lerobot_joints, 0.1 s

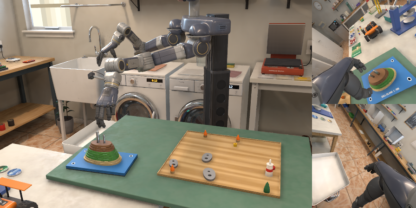R joints 39 75 -59 101 49 -98 43, 541 -175 278, 0 0 -100, 100 0 0, 96, tips 15 -12 123, 21 106 124, 4 106 125, -13 107 122, -28 104 102. L joints 7 80 72 48 -78 -61 13, 611 564 186, 0 0 -100, -45 -90 1, 57, tips 15 -11 124, 24 -83 126, 6 -83 125, -10 -40 65, -21 -39 59. Torso joints 596. Base. Camera 640 1748 657, -19 -93 -33, -98 21 -3
{"right_j1.pos": 39.1, "right_j2.pos": 74.9, "right_j3.pos": -58.9, "right_j4.pos": 100.5, "right_j5.pos": 49.4, "right_j6.pos": -97.5, "right_j7.pos": 43.4, "right_grip.pos": 100, "right_thumb_x.pos": 14.9, "right_thumb_y.pos": -12.0, "right_thumb_z.pos": 123.1, "right_index_x.pos": 21.1, "right_index_y.pos": 105.6, "right_index_z.pos": 124.2, "right_middle_x.pos": 3.9, "right_middle_y.pos": 106.3, "right_middle_z.pos": 125.3, "right_ring_x.pos": -12.5, "right_ring_y.pos": 106.7, "right_ring_z.pos": 121.6, "right_little_x.pos": -28.1, "right_little_y.pos": 104.3, "right_little_z.pos": 102.2, "left_j1.pos": 6.5, "left_j2.pos": 80.3, "left_j3.pos": 71.6, "left_j4.pos": 48.0, "left_j5.pos": -78.3, "left_j6.pos": -60.8, "left_j7.pos": 13.4, "left_grip.pos": 60, "left_thumb_x.pos": 15.0, "left_thumb_y.pos": -10.7, "left_thumb_z.pos": 124.2, "left_index_x.pos": 23.5, "left_index_y.pos": -83.1, "left_index_z.pos": 125.5, "left_middle_x.pos": 6.1, "left_middle_y.pos": -82.6, "left_middle_z.pos": 125.4, "left_ring_x.pos": -9.6, "left_ring_y.pos": -39.6, "left_ring_z.pos": 65.4, "left_little_x.pos": -21.4, "left_little_y.pos": -39.2, "left_little_z.pos": 59.3, "t1.pos": 595.6, "forward.pos": 0.0, "left.pos": 0.0, "turn_left.pos": 0.0}

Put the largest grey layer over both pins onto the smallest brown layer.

{"right_j1.pos": 39.1, "right_j2.pos": 74.9, "right_j3.pos": -58.9, "right_j4.pos": 100.7, "right_j5.pos": 49.4, "right_j6.pos": -97.6, "right_j7.pos": 43.5, "right_grip.pos": 100, "right_thumb_x.pos": 14.9, "right_thumb_y.pos": -12.0, "right_thumb_z.pos": 123.1, "right_index_x.pos": 21.1, "right_index_y.pos": 105.6, "right_index_z.pos": 124.3, "right_middle_x.pos": 3.9, "right_middle_y.pos": 106.3, "right_middle_z.pos": 125.3, "right_ring_x.pos": -12.6, "right_ring_y.pos": 106.7, "right_ring_z.pos": 121.6, "right_little_x.pos": -28.2, "right_little_y.pos": 104.3, "right_little_z.pos": 102.2, "left_j1.pos": 6.5, "left_j2.pos": 80.2, "left_j3.pos": 71.6, "left_j4.pos": 48.0, "left_j5.pos": -78.2, "left_j6.pos": -60.8, "left_j7.pos": 13.5, "left_grip.pos": 59, "left_thumb_x.pos": 14.8, "left_thumb_y.pos": -10.4, "left_thumb_z.pos": 124.2, "left_index_x.pos": 23.9, "left_index_y.pos": -83.8, "left_index_z.pos": 125.5, "left_middle_x.pos": 6.1, "left_middle_y.pos": -82.7, "left_middle_z.pos": 125.3, "left_ring_x.pos": -9.6, "left_ring_y.pos": -39.7, "left_ring_z.pos": 65.5, "left_little_x.pos": -21.0, "left_little_y.pos": -39.0, "left_little_z.pos": 59.3, "t1.pos": 595.6, "forward.pos": -1.6, "left.pos": 0.5, "turn_left.pos": 0.0}
